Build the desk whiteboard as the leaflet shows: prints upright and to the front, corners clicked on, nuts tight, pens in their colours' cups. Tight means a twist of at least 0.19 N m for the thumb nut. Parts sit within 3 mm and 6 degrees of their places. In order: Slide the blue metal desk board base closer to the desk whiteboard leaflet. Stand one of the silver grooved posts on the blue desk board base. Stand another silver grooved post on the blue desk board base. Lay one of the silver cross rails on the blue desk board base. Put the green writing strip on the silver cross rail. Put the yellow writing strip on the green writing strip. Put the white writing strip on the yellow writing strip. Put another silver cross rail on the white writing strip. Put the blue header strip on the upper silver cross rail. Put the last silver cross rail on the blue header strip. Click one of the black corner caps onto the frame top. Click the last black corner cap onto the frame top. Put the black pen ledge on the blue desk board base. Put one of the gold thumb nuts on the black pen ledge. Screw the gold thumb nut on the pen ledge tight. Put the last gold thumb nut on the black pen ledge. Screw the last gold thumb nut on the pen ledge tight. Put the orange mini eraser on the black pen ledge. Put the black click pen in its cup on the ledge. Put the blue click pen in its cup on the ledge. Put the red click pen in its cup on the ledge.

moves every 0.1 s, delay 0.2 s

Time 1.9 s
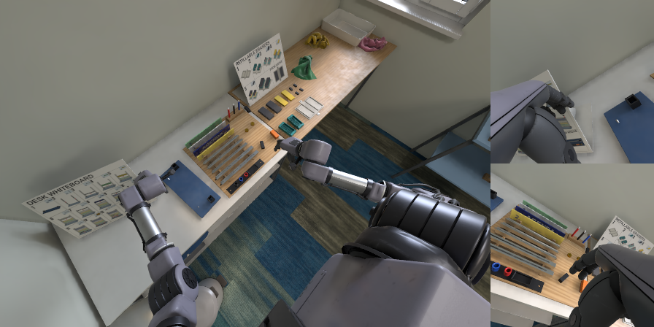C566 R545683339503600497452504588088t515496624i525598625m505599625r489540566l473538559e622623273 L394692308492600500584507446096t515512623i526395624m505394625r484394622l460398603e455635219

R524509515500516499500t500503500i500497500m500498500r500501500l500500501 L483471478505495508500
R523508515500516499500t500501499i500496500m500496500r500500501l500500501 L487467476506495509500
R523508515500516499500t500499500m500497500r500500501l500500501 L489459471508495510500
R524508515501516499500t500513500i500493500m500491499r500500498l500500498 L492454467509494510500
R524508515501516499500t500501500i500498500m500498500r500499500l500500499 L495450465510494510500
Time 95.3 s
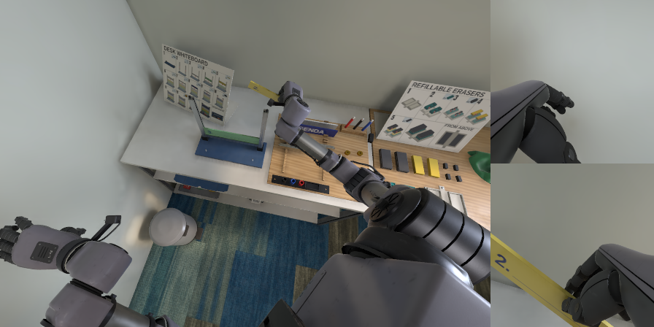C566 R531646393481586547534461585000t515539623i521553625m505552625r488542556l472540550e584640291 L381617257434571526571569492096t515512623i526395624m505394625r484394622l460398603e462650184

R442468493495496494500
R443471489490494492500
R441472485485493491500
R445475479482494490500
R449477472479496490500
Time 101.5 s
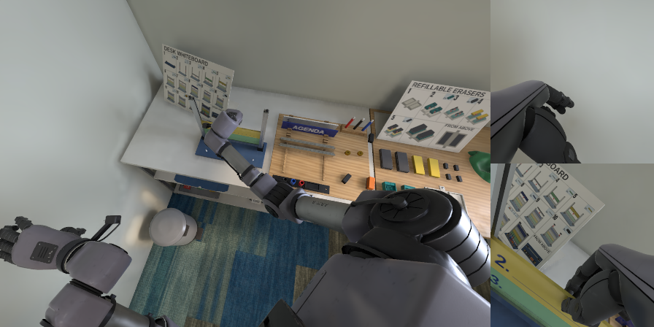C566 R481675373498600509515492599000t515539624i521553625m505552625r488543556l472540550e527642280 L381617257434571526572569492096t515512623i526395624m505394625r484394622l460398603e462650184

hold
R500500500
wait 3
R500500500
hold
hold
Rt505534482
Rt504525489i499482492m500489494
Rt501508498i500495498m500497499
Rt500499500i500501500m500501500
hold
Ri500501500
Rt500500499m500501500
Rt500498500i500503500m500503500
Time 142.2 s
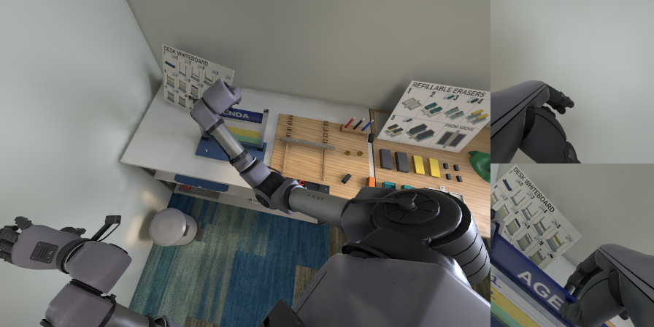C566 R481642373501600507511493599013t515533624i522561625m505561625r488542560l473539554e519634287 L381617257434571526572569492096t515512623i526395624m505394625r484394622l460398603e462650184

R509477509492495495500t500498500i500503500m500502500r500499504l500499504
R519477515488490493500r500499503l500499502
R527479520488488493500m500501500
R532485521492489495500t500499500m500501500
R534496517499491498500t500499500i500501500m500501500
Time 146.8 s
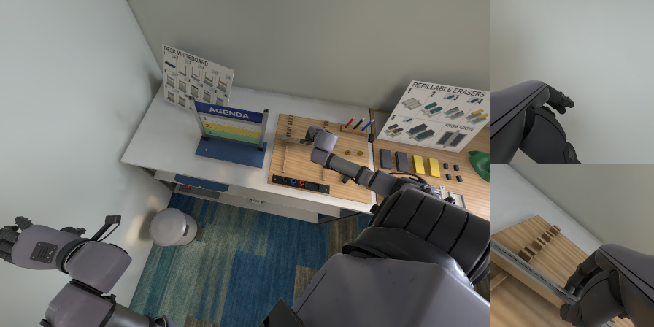C566 R579700371501600503517497598010t514533624i521558625m505558625r489540564l473538558e619622283 L381617257434571526572569492096t515512623i526395624m505394625r484394622l460398603e462650184

R471446509498505501500l500500498
R466445510499504499500r500500497l500500498
R463446510500503498500
R463448511502502497500r500501497l500501498
R463451513504502497500
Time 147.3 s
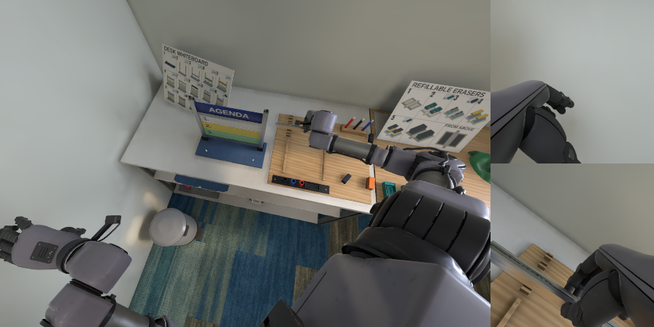C566 R566673375500600501524499597010t514534624i521558626m505558625r489540559l473538554e619612296 L381617257434571526572569492096t515512623i526395624m505394625r484394622l460398603e462650184

R464455513504501498500
R465462512504501499500r500501499l500501498
R468469510
R466473507
R457471505t507537481r500501499l500501499
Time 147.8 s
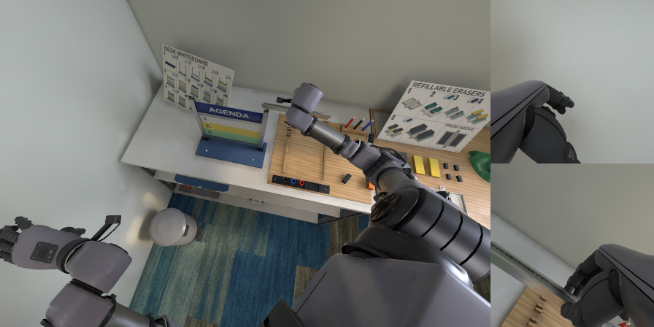C566 R549652381504600507527493596010t514534624i521558626m505558625r488541557l473539552e600627300 L381617257434571526571569492096t515512623i526395624m505394625r484394622l460398603e462650184

R448469503
R442471499498499500500
R440474495497498500500
R441478492497497499500
R443481490498496499500
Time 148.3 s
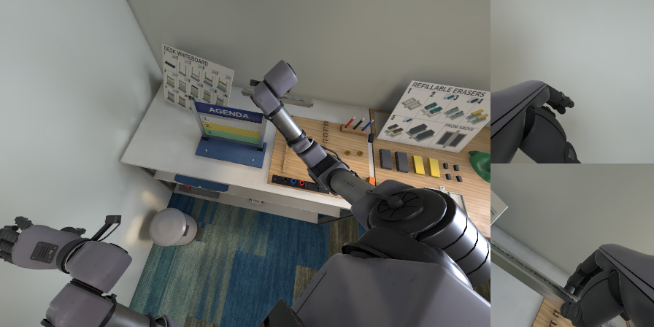C566 R522635383503600505526494596010t514534624i521558626m505558625r488543556l472540550e550636304 L381617257434571526571570492096t515512623i526395624m505394625r484394622l460398603e462650184

R450487490498496499500
R457493490499497500500
R458499489500497501500
R460503488500497502500
R464505488500498503500
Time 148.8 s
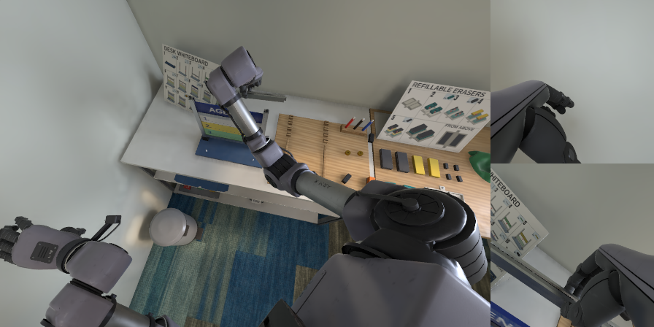C566 R495628377504600502520497598010t514534624i521558626m505558625r488543556l472540550e522629298 L381617257434571526571569492096t515512623i526395624m505394625r484394622l460398603e462650184

R473504491501499503500
R486502496
hold
hold
hold
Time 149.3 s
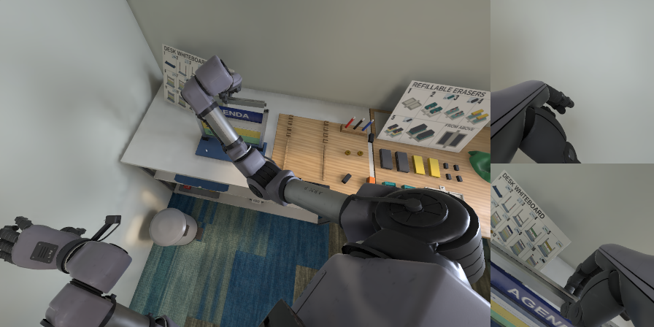C566 R481629373501600503518497598010t514534624i521558626m505558625r488543556l472540550e514628292 L381617257434571526572569492096t515512623i526395624m505394625r484394622l460398603e462650184

hold
Ri498477489m500483491
R501501500501500500500
R501503499503500501500
R502504499503499502500
R502504500503499502500
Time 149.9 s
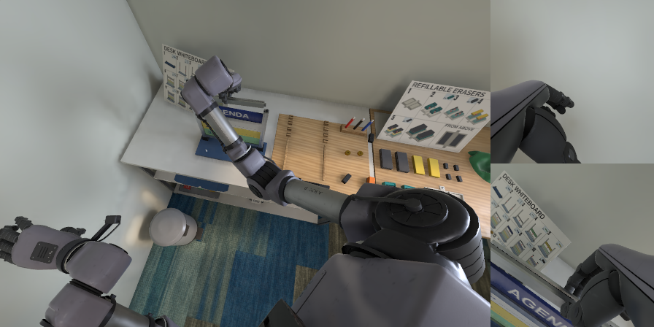C566 R481630373500600504518496598010t514534624i521558625m505558625r488543556l472540550e515629291 L381617257434571526572569492096t515512623i526395624m505394625r484394622l460398603e462650184

R501504501503500501500
R500504500
R500505499
R500505500
R499504501
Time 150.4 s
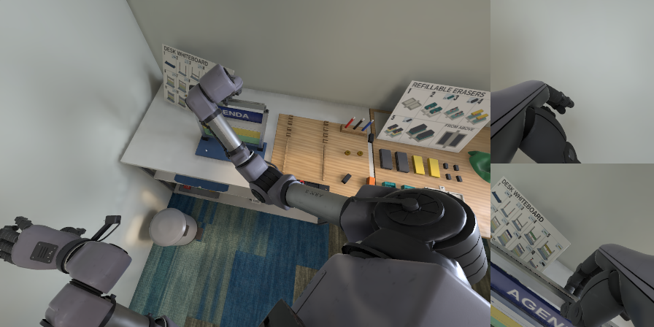C566 R482632373498600508517492598010t514534624i521558625m505558625r488543556l472540550e517632289 L381617257434571526572569492096t515512623i526395624m505394625r484394622l460398603e462650184

R497503501
R497502501500500501500
R499502500
R501504500500500502500i498476489m500484492
R501505500500500502500
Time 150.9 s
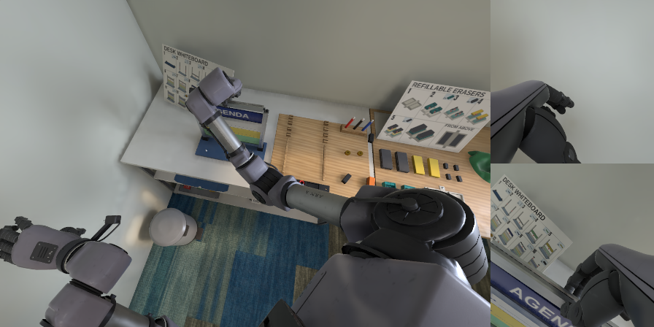C566 R481634373497600508517492598010t514534624i521558625m505558625r488543556l472540550e517632289 L381617257434571526572569492096t515512623i526395624m505394625r484394622l460398603e462650184

R501504500500500502500
R501504500
R501504500
R500504500
R500504500
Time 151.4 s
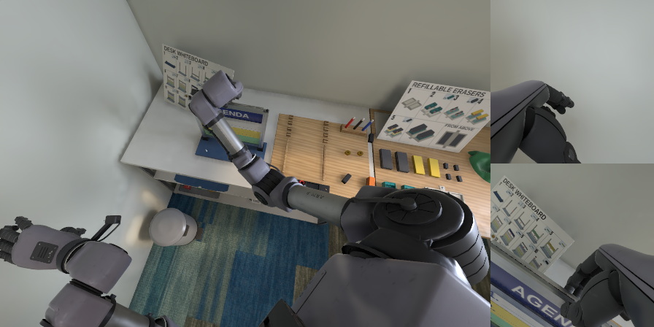C566 R481637373495600508517493598010t514534624i521558626m505558625r488543556l472540550e519634288 L381617257434571526572569492096t515512623i526395624m505394625r484394622l460398603e462650184

R500504500
R500504500
R500504500
R500504500
R500500500
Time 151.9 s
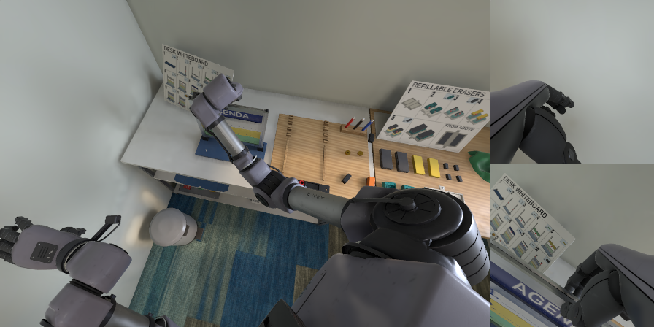C566 R481638373495599509517493598010t514534624i521558626m505558625r488543556l472540550e519634287 L381617257434571526572569492096t515512623i526395624m505394625r484394622l460398603e462650184

R500500499500500500500
hold
hold
hold
hold
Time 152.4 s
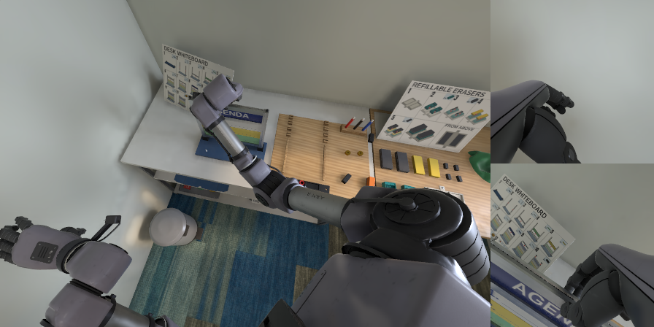C566 R481638373495599509518492598010t514534624i521558626m505558625r488543556l472540550e519634287 L381617257434571526572569492096t515512623i526395624m505394625r484394622l460398603e462650184

Rt506532486i498478490m500486493
Rt503516495i499490496m500493497
Rt499500500i500501500m500500501
Rt500500499m500501500
Rt500500499i500501500
Rm500501499
Rt500499500i500502500m500502500
Rt500496500i501505500m500505500r500499502l500499501
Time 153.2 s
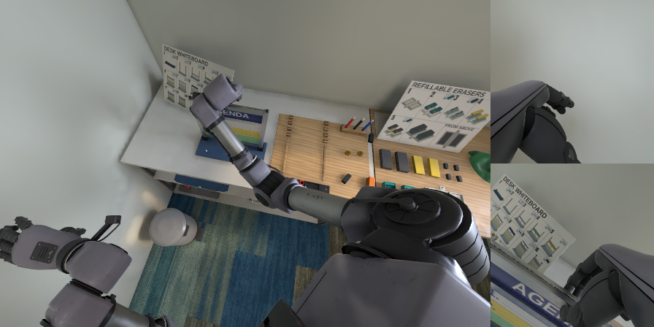C566 R481638373495599509518492598014t514531624i522560626m505560625r488543556l472540550e519634287 L381617257434571526572569492096t515512623i526395624m505394625r484394622l460398603e462650184

Rt501496501i501506500r500499505l500499504
Rt501499501i500503500r500497506l501497505
Rr500498506l501498506
R500493500t500499500i500502500m500503500r500499505l500499505
R501485500t500501500i500500499m500501500r500500504
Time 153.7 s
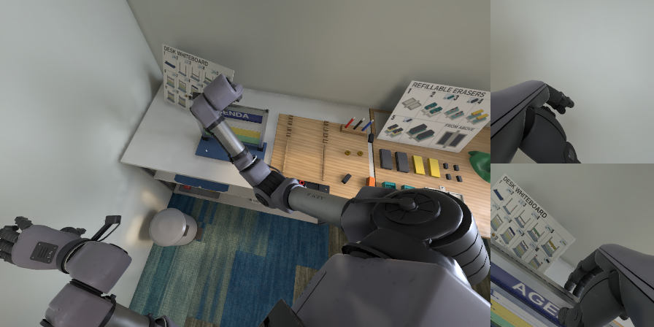C566 R481639373495599509518492598022t515528624i522566626m505565625r489540561l473538555e520634287 L381617257434571526572569492096t515512623i526395624m505394625r484394622l460398603e462650184

R502480499501503501500t500497500i500503500m500503500
R505481497503507502500t500499500i500500499m500501500l500500501
R509485495505512505500t500496500i500504500m500504500
R513489494508517507500t500499500i500501500m500501500
R517492495510519508500t500497500i500504500m500503500
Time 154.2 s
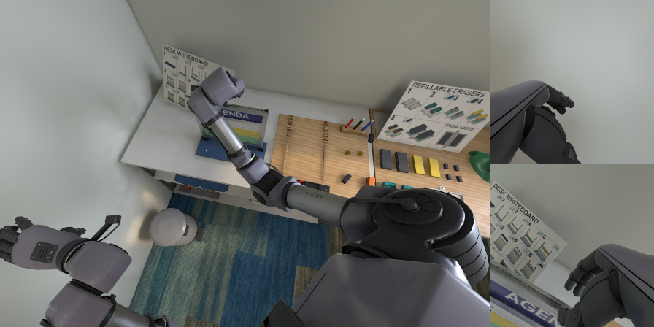C566 R483630372492599514528489596027t515526624i522567625m505568625r489540566l473538559e518633288 L381617257434571526572569492096t515512623i526395624m505394625r484394622l460398603e462650184

R518493498511518508500t500499500i500501500m500501500
R518494503511514507500t500496500i500504500m500504500
R518495506511511506500t500499500i500500501m500501500
R522497512514509506500t500496500i500503500m500503500
R528497517518507507500t500499500i500500499m500499500
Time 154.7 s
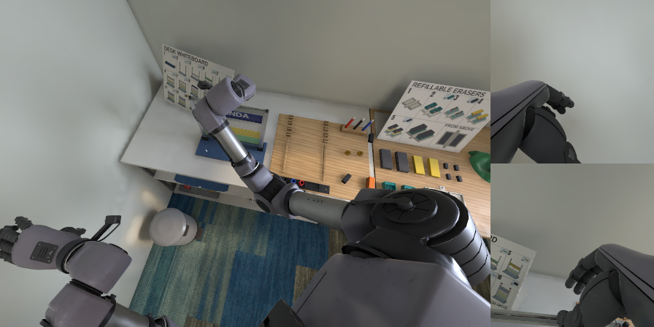C566 R492626373485592536556478580034t515522624i523572625m505572625r489540566l473538559e522638283 L381617257434571526572569492096t515512623i526395624m505394625r484394622l460398603e462650184

R530500520518503506500t500496500i500504500m500503500
R528503521515499505500t500499500i500501500m500501500
R529511523511494503500t500497500i500504500m500504500
R534519524508490500500t501500500i500501500m500501500
R535523522503490498500t500497500i500503500m500503500
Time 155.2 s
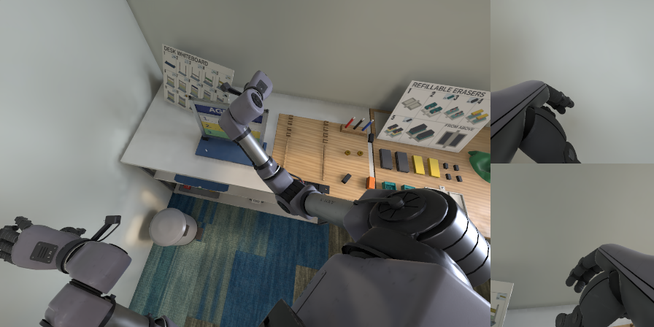C566 R507627384477577559560464571040t515520624i523574625m505574625r489540566l473538559e544645285 L381617257434571526572569492096t515512623i526395624m505394625r484394622l460398603e462650184

R530523515498491498500t500499500i500500501m500501500
R528525510493493497500t500496500i500503500m500503500
R532529506489495495500t500499500i500500499m500500499
R532529504486496494500t500496500i500503500m500503500
R529525501486497494500t500499500i500501500m500501500
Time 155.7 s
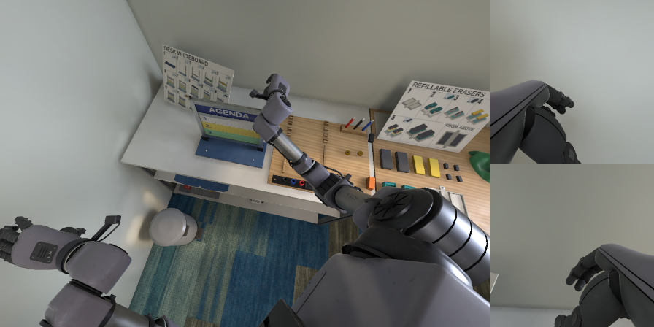C566 R524640392473582551547465581046t515516624i523577625m505577625r489540566l473538559e575643291 L381617257434571526572569492096t515512623i526395624m505394625r484394622l460398603e462650184

R528521499485498493500t500496500i500504501m500504501
R531521498484498492500t500499500i500501500m500501500
R531518499484497492500t500497500i500503500m500503500
R532516500485496491500t500500499i500500499m500500499
R537516502486492489500t500497500i500503500m500503500
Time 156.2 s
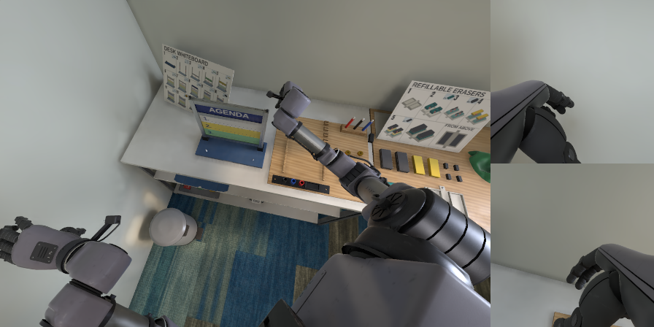C566 R540653391482595525540484590052t515513624i523580626m505580625r489540566l473538559e592633297 L381617257434571526572569492096t515512623i526395624m505394625r484394622l460398603e462650184

R545519504487488487500t500499500i500501500m500501500
R545518505489488488500t500496500i500504500m500504500
R536515504492489491500t500494500i501506500m500506500
R521509503496493495500
R508503501499497498500
